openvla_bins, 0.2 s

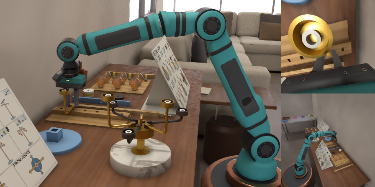R -281 40 1356, -2 94 35, -98 -8 18, 26. Base. Camera 537, 2 -95 -32

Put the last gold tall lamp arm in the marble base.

128 133 130 128 128 128 61 128 128 128
